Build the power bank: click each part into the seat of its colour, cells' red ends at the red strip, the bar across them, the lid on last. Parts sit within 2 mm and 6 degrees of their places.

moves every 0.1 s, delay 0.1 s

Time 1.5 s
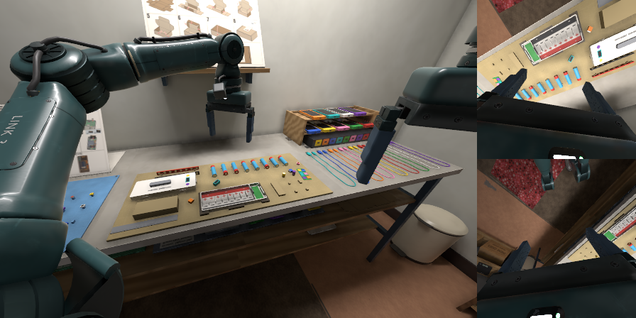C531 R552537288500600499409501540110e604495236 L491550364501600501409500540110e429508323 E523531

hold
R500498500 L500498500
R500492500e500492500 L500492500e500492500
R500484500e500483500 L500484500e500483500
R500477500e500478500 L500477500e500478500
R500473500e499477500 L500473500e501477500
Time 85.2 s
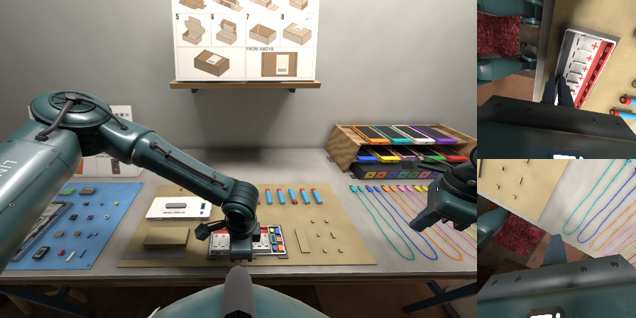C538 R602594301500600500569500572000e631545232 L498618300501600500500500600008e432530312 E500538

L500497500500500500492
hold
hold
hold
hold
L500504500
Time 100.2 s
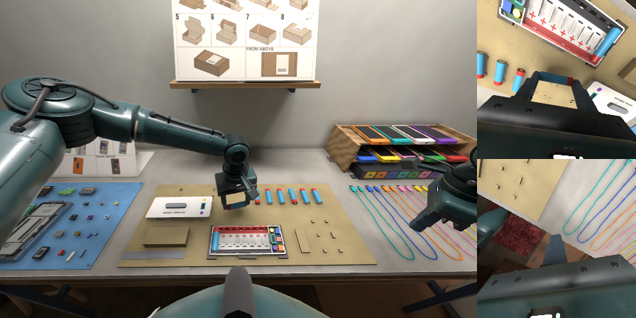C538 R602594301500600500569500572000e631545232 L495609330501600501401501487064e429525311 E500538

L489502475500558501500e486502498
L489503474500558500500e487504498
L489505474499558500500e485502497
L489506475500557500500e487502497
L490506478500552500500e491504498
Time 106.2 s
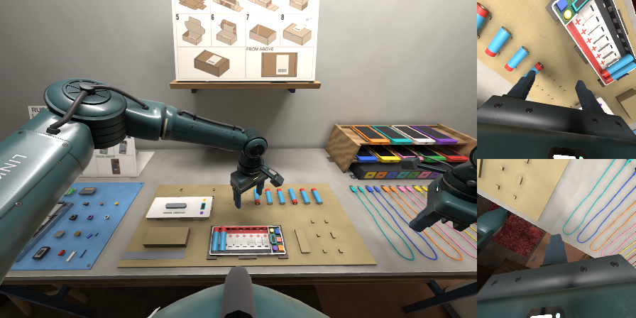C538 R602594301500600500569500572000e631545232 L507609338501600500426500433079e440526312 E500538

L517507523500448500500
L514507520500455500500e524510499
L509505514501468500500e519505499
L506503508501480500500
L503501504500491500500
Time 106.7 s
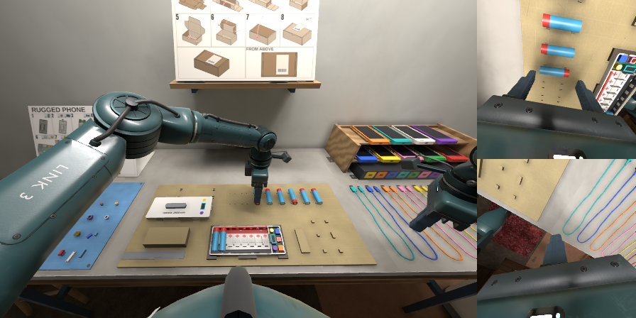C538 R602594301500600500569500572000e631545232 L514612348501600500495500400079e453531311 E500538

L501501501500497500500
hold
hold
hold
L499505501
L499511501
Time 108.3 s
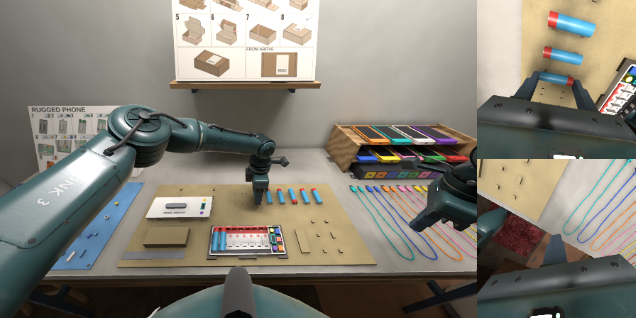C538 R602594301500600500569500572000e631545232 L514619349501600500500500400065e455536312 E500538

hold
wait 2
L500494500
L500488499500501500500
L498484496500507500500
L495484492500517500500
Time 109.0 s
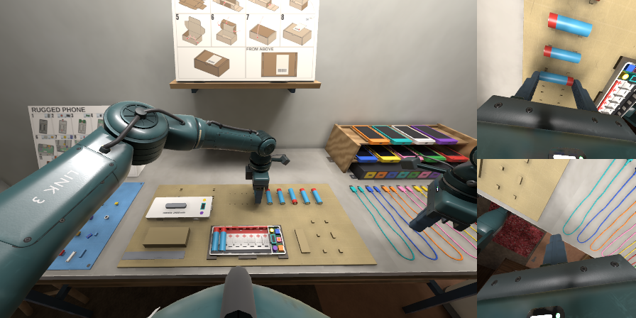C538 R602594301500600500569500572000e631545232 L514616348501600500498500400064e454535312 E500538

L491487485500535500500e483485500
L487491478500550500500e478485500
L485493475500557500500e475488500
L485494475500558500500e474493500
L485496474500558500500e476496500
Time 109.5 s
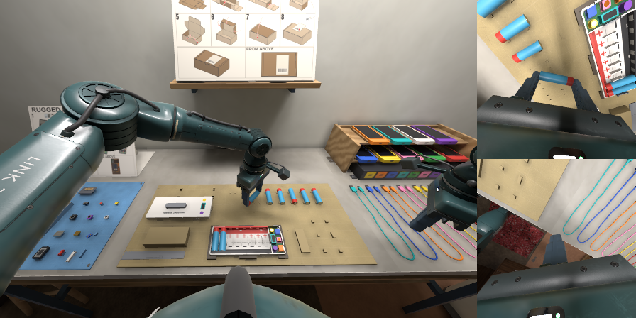C538 R602594301500600500569500572000e631545232 L508610339501600501428502431064e445527312 E500538

L485497474500558501500e477497499
L485498475500558501500e479498499
L485500475499558501500e480501499
L485502475499558500500e480500498
L485504474499558500500e482501498
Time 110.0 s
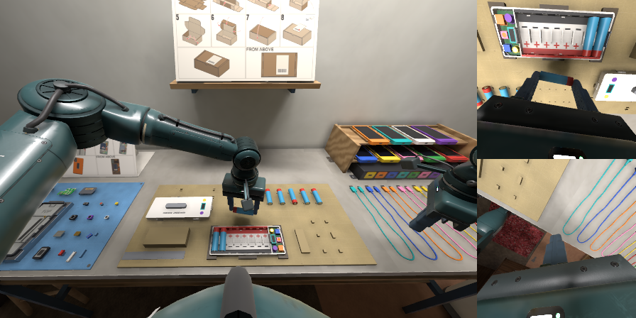C538 R602594301500600500569500572000e631545232 L500610325501600501405500530064e433526312 E500538

L485505475500558500500e484502498
L485506475500557500500e485503498
L486506477500552500500e487503498
L489506480500545500500e490504499
L492505486500533500500e494502499
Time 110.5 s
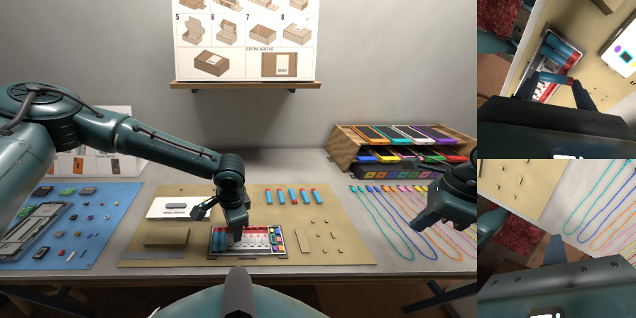C538 R602594301500600500569500572000e631545232 L492612312501600501474499597064e424527310 E500538

L495503492500520500500
L498501496500509501500
hold
L500500500500500500500
hold
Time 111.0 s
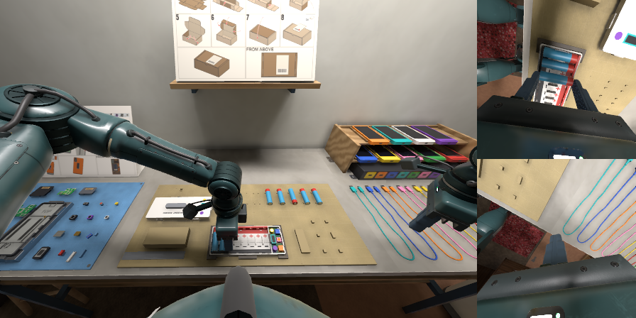C538 R602594301500600500569500572000e631545232 L491614309501600501500499600064e422528310 E500538

hold
hold
L501502499
L501505499
L501510499
L501512500
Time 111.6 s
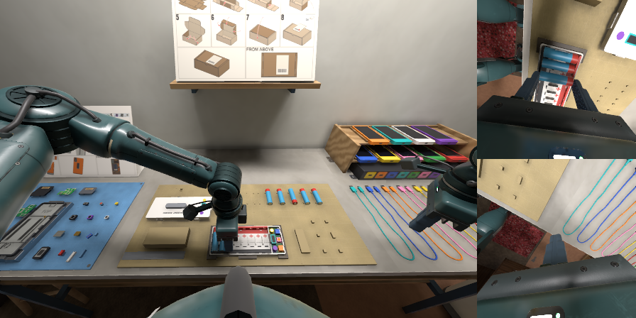C538 R602594301500600500569500572000e631545232 L491615309501600501500499600064e422528310 E500538

L500509500
L500505500
hold
L500501500500500500510
L500501500500500500507
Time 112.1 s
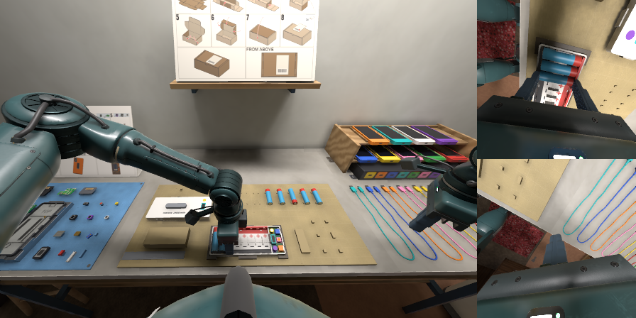C538 R602594301500600500569500572000e631545232 L491619309501600501500499600064e423531311 E500538

hold
hold
L499500500
L499496500
L500493500
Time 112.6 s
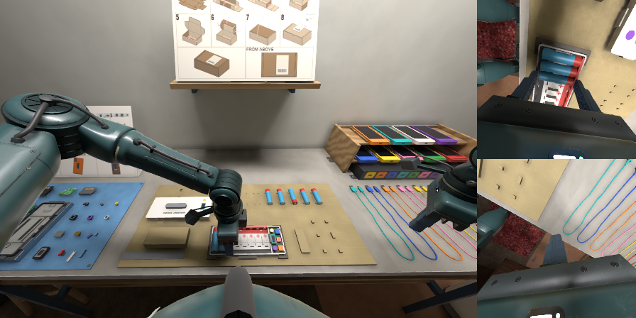C538 R602594301500600500569500572000e631545232 L491619309501600501500499600071e423531311 E500538

L501494500
L500497500500500500482
hold
hold
hold
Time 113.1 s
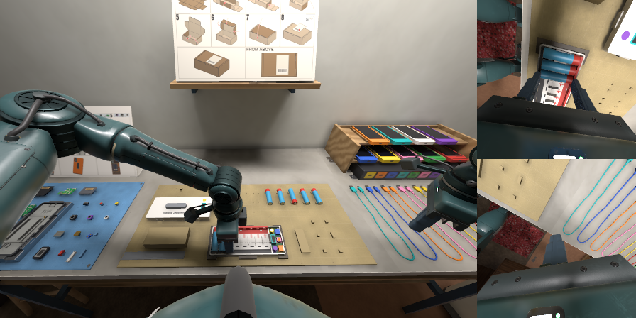C538 R602594301500600500569500572000e631545232 L491617309501600501500499600055e423530311 E500538

hold
L501504500
L501507500
L500510500
L499512500
L499515500
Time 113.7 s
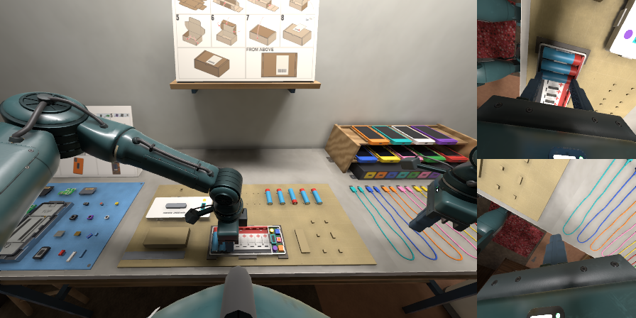C538 R602594302500600500569500572000e631545232 L491618309501600501500499600053e423531311 E500538

L499517500
hold
L499518500
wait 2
R493500506500498500500 L499507500
R484501511500496500540 L499496500
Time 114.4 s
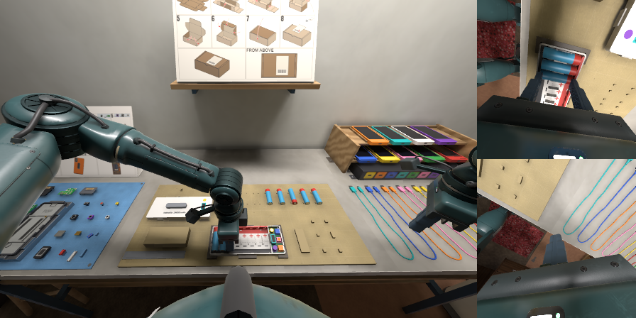C538 R601594302500600500569500572000e631545233 L491618309501600501500499600053e423531312 E500538

R469501519500491500540 L499485500e496488497
R457501525500487500540 L498473500e493482495
R451503529500486500540 L491463500e484477491
R450505530500486500540e486481556 L480456500e472475485
R450507529500485500540e481482555 L461451500e453475475
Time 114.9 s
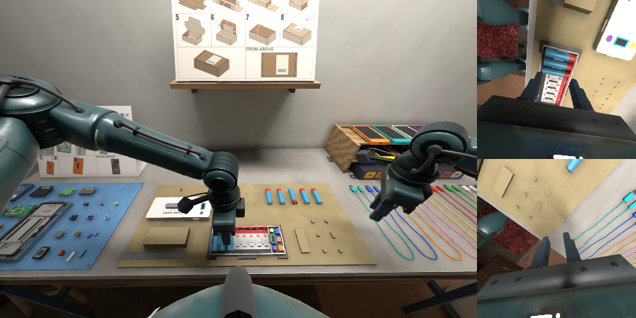C538 R582595313500600500554500584032e629540250 L488605309501600501500499600053e419525309 E500538

R450508529501485501540 L444452500e438480464
R449511529500486501534 L435467499e435492458
R450513529500486500500 L434485499e438505455
R450515530501485500500 L434495500e443513452
R450517530501485501500 L434498500e449519449
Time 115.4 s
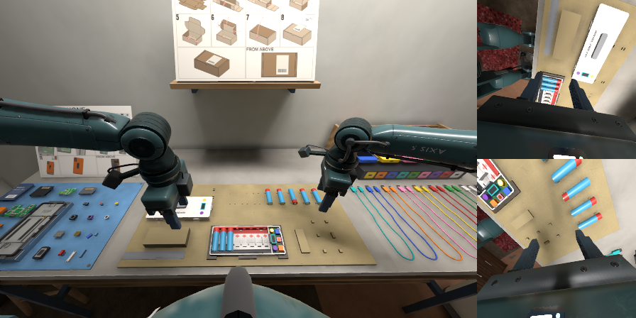C538 R556601328501600499530501595077e616533280 L458588309502600501500499600053e389518290 E500538

R450519529500486501500 L434501499e456523447
R451521528500486500500 L433505499e463527446
R455520527501487500500 L433508499e470530446
R462518523501489501500 L434510500e477530448
R474513516501492501500 L440510499
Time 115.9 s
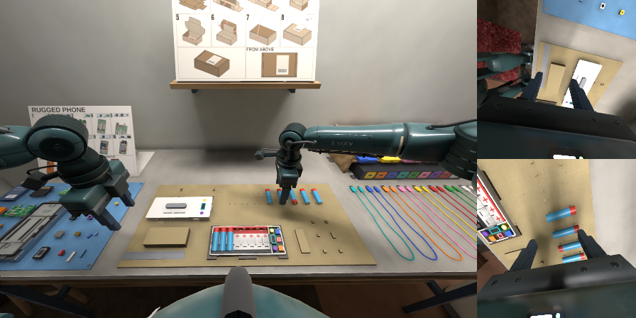C538 R530611343500600499505501600079e593537301 L423589308502600501500499600053e367531262 E500538

R485508510501495500500 L448510499
R494503505 L463508500
L477506500
R501500501 L489503500
hold
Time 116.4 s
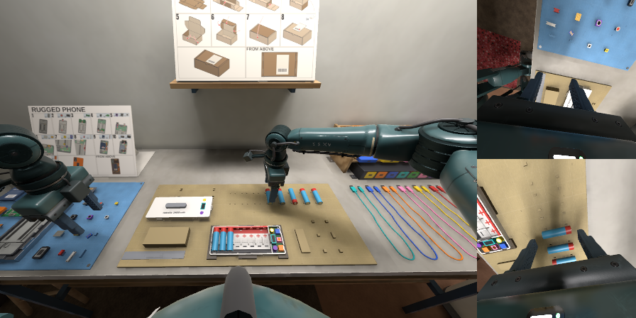C538 R524614347500600500499500600079e585539306 L403593308501600501500499600053e362541245 E500538

hold
hold
R500506500
R500512500499500500500
R500514500
R500512500
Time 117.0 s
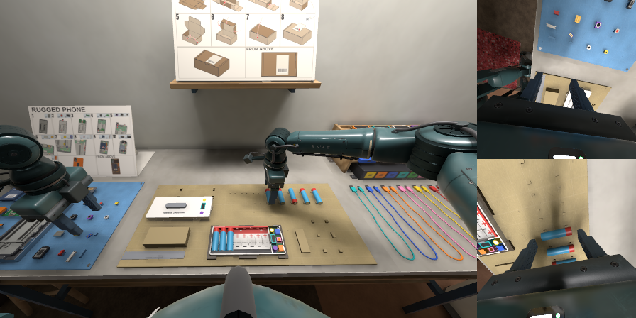C538 R525617347500600499499501600079e585541306 L402593308500600501500499600053e362541245 E500538

R500509500
R500506500
R500503500
R500501500500500500472
hold
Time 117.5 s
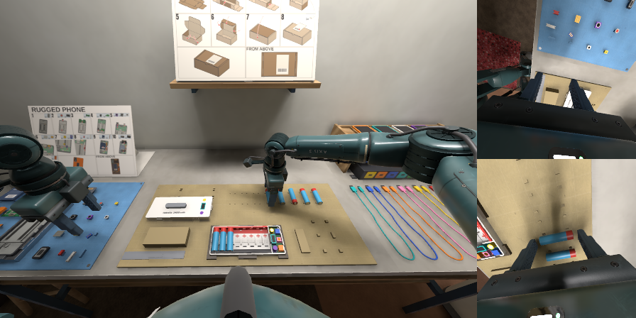C538 R524620347500600499499501600079e584543306 L402593308500600501500499600053e362541245 E500538

hold
hold
hold
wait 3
R500494500
R500488499
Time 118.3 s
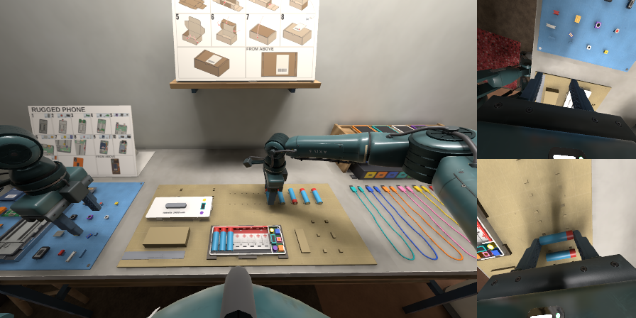C538 R524620347500600499499501600064e584543306 L402593308500600501500499600053e362541245 E500538

R496484494
R490483486
R480483474
R473486463
R469491457
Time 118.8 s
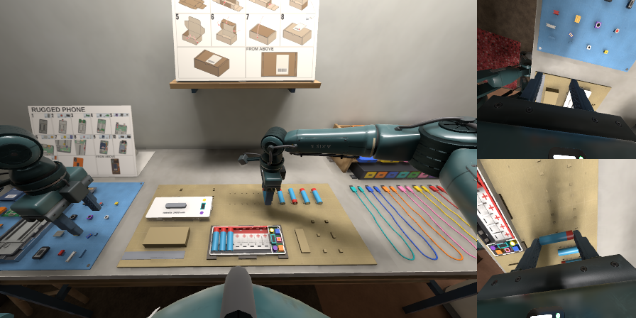C538 R519612339500600499499501600064e584539306 L402593308500600501500499600053e362541245 E500538

R468495456
R468500456
R468505458e479497507
R471508461
R476509466
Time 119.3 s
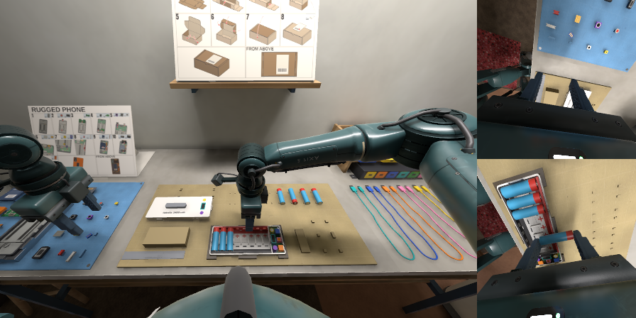C538 R502611316500600499499501600064e576536309 L402593308500600501500499600053e362541245 E500538

R483508476500500501500
R489505485
R495502493
hold
hold
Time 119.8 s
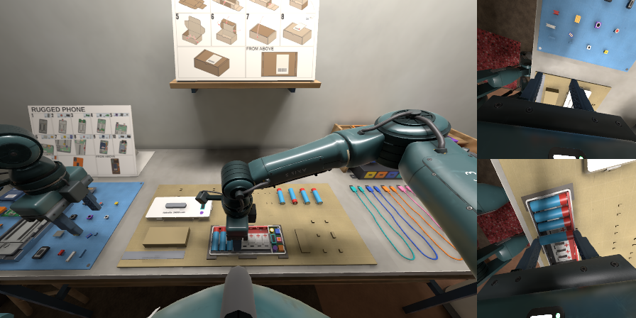C538 R496614306500600499499501600064e568538311 L402593308500600501500499600053e362541245 E500538

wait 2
R500503501
R500506501
R500510500
R500512500
R500510500
R500505500
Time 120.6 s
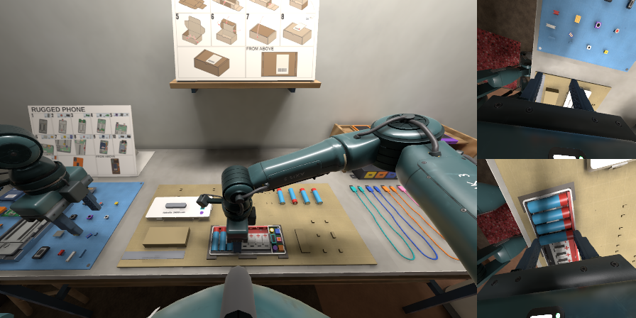C538 R496619306500600499499501600064e568540311 L402593308500600501500499600053e362541245 E500538

R500502500
R500501500500500499510
R500500500500500499507
R500500501500500500500
hold
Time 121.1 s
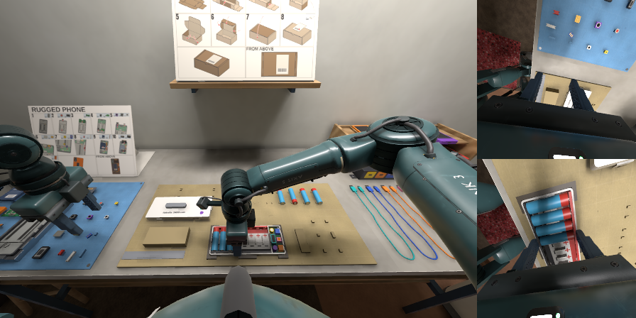C538 R496619306501600499499501600072e567541311 L402593308500600501500499600053e362541245 E500538

hold
R500497500
R500493500
R500494500
R501497500500500500482
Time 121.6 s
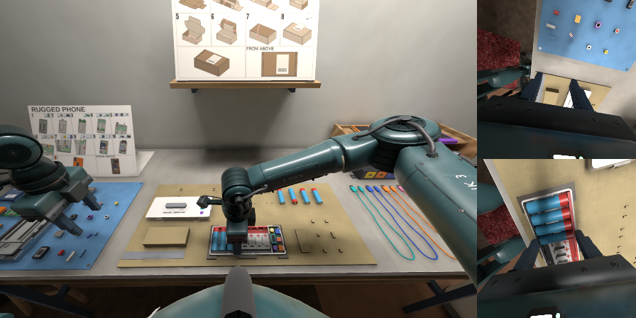C538 R496618306500600499499501600071e568540311 L402593308500600501500499600053e362541245 E500538

hold
hold
hold
hold
R500504499
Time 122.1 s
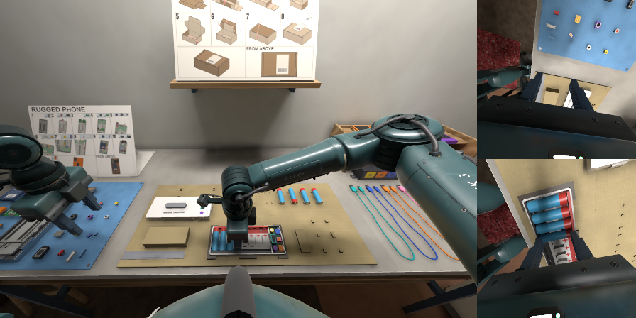C538 R496617306500600499499501600053e568540311 L402593308500600501500499600053e362541245 E500538

R500508499
R500510500
R500512501
R500515501
R500517501
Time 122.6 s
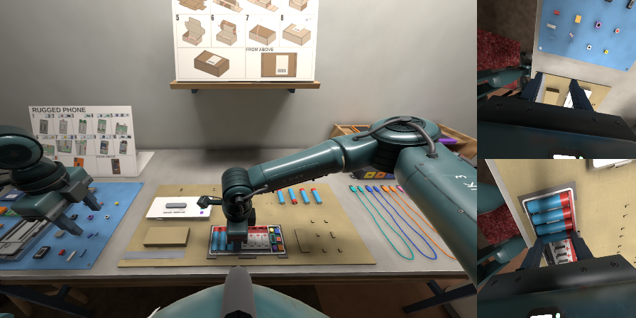C538 R496619307500600499499501600053e567541312 L402593309500600501500499600053e362541245 E500538

R500518501
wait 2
R500507501
R501496502
R506482507
R514470514500500500526
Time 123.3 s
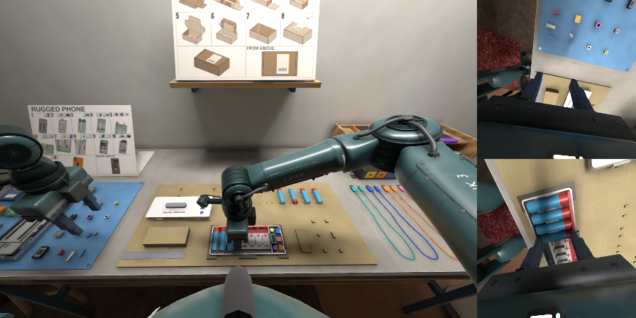C538 R496617306501600499499501600053e568540311 L402593308500600501500499600053e362541245 E500538

R527469526500500500500
R538476538
R543486543
R544495543e532497487
R544505544e525501489
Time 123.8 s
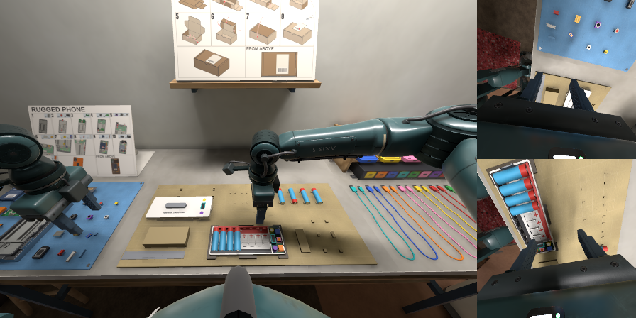C538 R515605326500600499499501600079e586534305 L402593308500600501500499600053e362541245 E500538

R543512544
R540518539
R534518533
R524515523
R514510515
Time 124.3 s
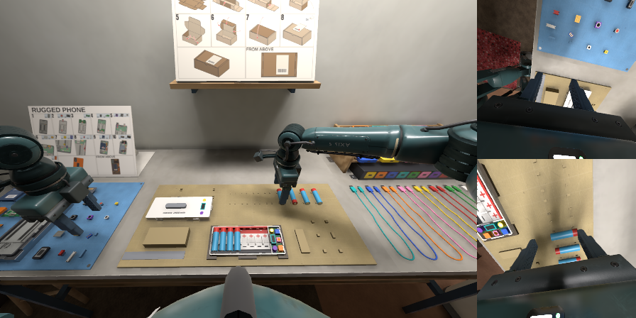C538 R533612344500600499499501600079e592538302 L402593308500600501500499600053e362541245 E500538

R506505507
hold
hold
R500500500
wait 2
R500506500
R499511499
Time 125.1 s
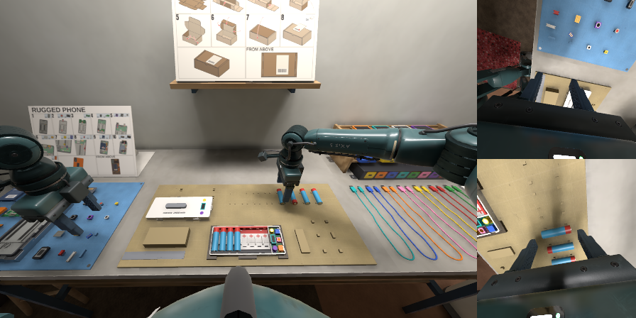C538 R536614347500600499499501600079e593540302 L402593308500600501500499600053e362541245 E500538

R499513499
R500511500
R500509500501500500500
R500506500
R500503500
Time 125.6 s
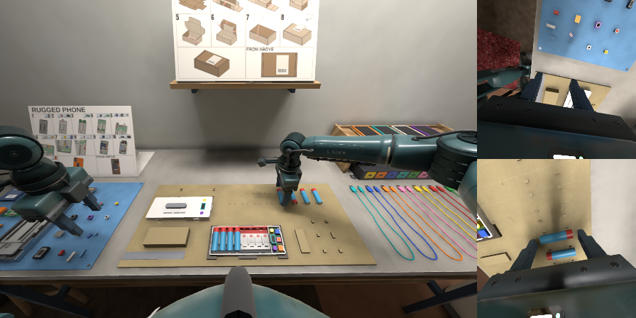C538 R536620347500600500499500600079e592543302 L402593308500600501500499600053e362541245 E500538

R500502500500500500472
hold
hold
hold
hold
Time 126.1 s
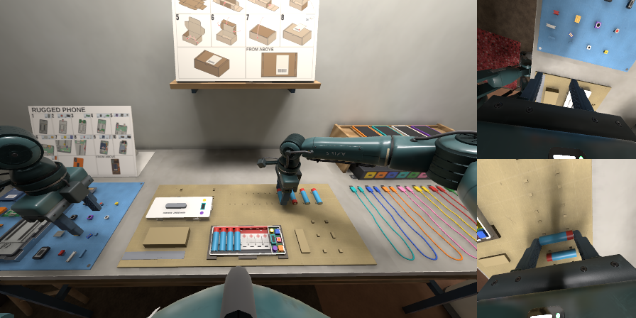C538 R536621347500600500499500600064e592543302 L402593308500600501500499600053e362541245 E500538

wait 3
R500494500
R499488499
R495483494
R489482487
R477483474
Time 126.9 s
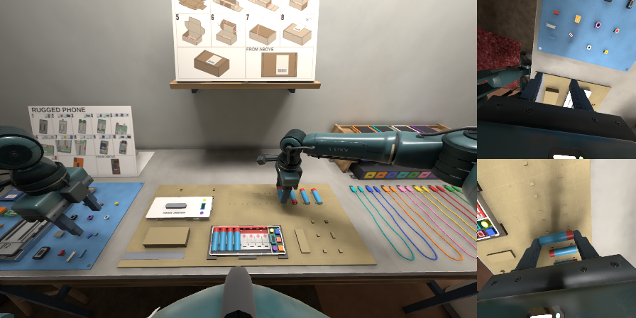C538 R534616345500600500499500600064e593541302 L402593308500600501500499600053e362541245 E500538

R467486463
R462491457e488491506
R461495456e483491508
R461501456
R463505458
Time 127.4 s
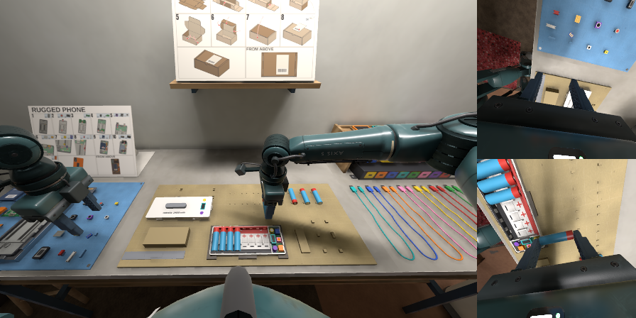C538 R517610325500600500499500600064e588536304 L402593308500600501500499600053e362541245 E500538

R466509461
R470510466
R479508476
R487505486
R494503493
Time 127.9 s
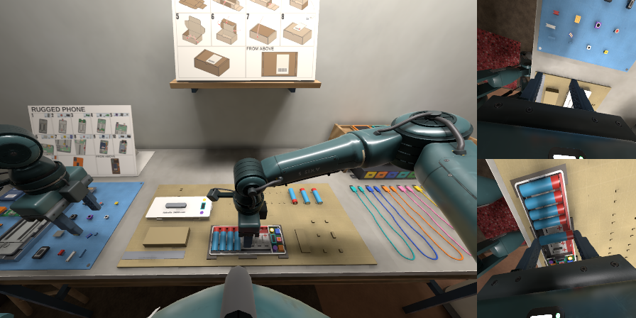C538 R502614307501600500499500600064e575538309 L402593308500600501500499600053e362541245 E500538

hold
R500500500500500501500
hold
hold
hold
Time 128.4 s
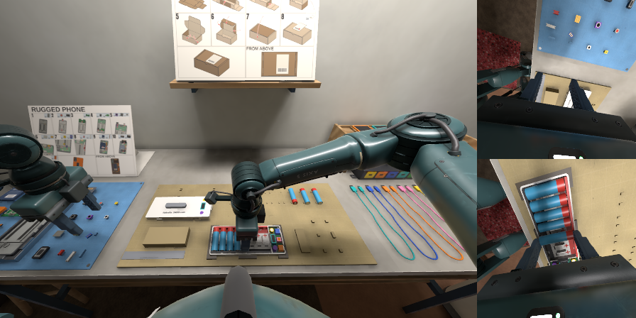C538 R501615306500600499499501600064e573538310 L402593308500600501500499600053e362541245 E500538

R501502501
R501505501
R501509500
R500512500
R500510500
R500505500
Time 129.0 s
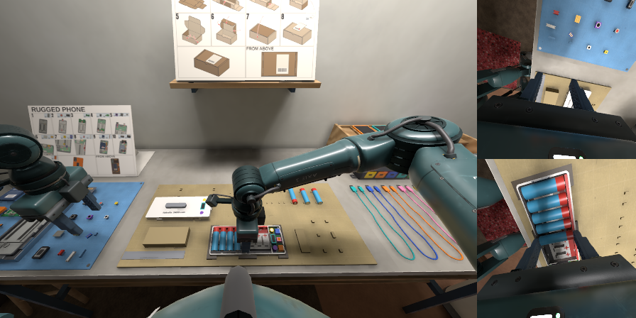C538 R501618306500600499499501600064e573540310 L402593308500600501500499600053e362541245 E500538

R500502500
R500501500499500500510
R500501500499500500507
hold
hold
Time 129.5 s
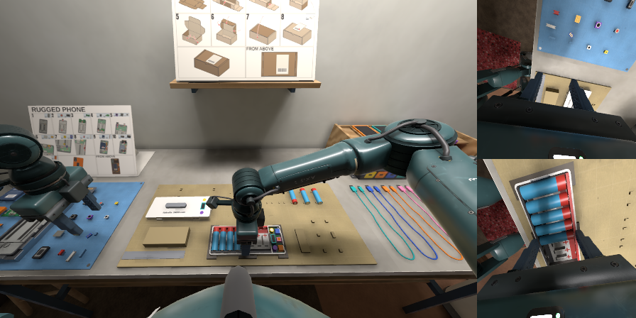C538 R501619306500600499499501600072e573541310 L402593308500600501500499600053e362541245 E500538

R500500500
R500497500
R500493500
R500493500
R500496499500500500482
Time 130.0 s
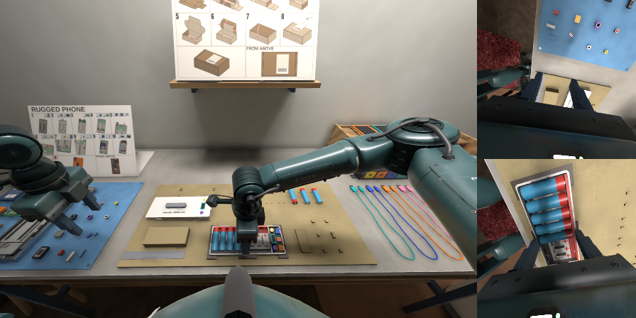C538 R501618306500600499499501600071e573541310 L402593308500600501500499600053e362541245 E500538

hold
R500500500
hold
R500501500
R500504500
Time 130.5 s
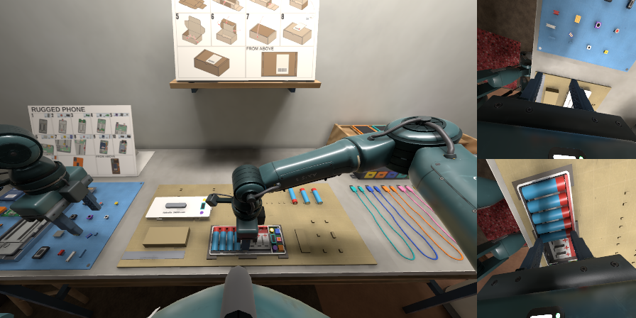C538 R501617306500600499499501600053e574540310 L402593308500600501500499600053e362541245 E500538

R500507500
R500510500
R500512500
R500515500
R500517500
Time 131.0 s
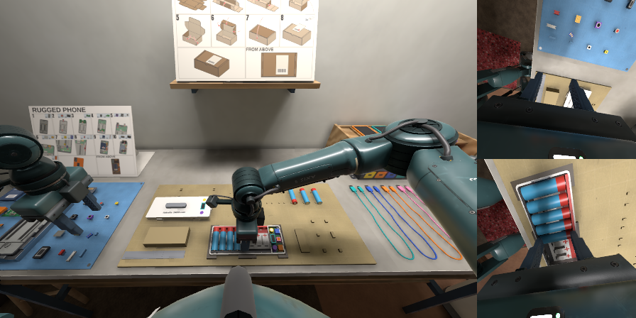C538 R501619307499600499499501600053e573541311 L402593309500600501500499600053e362541245 E500538

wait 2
R501507500
R501496500
R500489500e502490499
R500484500501502500500 Le500498500
R504487503501508500500
